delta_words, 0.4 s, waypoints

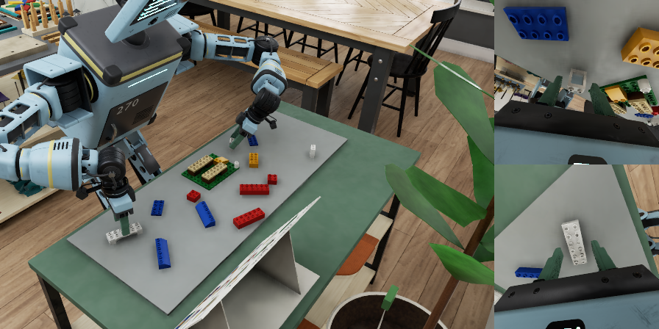R -319 881 879, -1 100 0, -53 0 85, 55. L -13 891 1334, -54 84 4, -6 1 -100, 54. Base. Camera 938, 2 60 80, 100 -4 0

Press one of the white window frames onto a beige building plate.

R right 0 L left 5 up 27 tipnear 2 tipright 28 B500500500
